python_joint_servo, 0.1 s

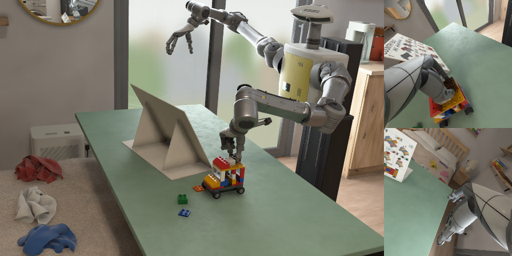R joints 62 105 -44 103 -82 68 -159, 510 -443 329, 0 0 -100, 100 0 0, 104, tips 9 -10 133, 25 112 135, 6 113 135, -11 113 131. L joints 56 60 -33 65 111 -100 -67, 630 423 123, -13 -3 -99, -3 100 -2, 13, tips 15 -32 134, 16 -73 135, 7 -48 67, -11 -46 60. Torso joints 640. Base. Camera 1351 1678 749, -38 -86 -34, -92 38 6
right.servo_j([1.085, 1.835, -0.774, 1.800, -1.433, 1.193, -2.777])
right.gripper.move(0.104)
right.move_thumb(0.009, -0.010, 0.133)
right.move_index(0.025, 0.112, 0.135)
right.move_middle(0.006, 0.113, 0.135)
right.move_ring(-0.011, 0.113, 0.131)
left.servo_j([0.982, 1.045, -0.575, 1.141, 1.932, -1.753, -1.174])
left.gripper.move(0.013)
left.move_thumb(0.015, -0.032, 0.134)
left.move_index(0.016, -0.073, 0.135)
left.move_middle(0.007, -0.048, 0.067)
left.move_ring(-0.011, -0.046, 0.060)
torso.move(0.640)
base.move(0.000, 0.000, 0.000)

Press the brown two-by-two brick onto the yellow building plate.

right.servo_j([1.088, 1.829, -0.773, 1.797, -1.437, 1.198, -2.776])
right.move_middle(0.007, 0.113, 0.135)
left.servo_j([0.974, 1.035, -0.580, 1.132, 1.922, -1.747, -1.186])
left.gripper.move(0.000)
left.move_thumb(0.024, -0.060, 0.123)
left.move_index(0.021, -0.044, 0.124)
left.move_middle(0.007, -0.048, 0.068)
left.move_ring(-0.011, -0.045, 0.061)
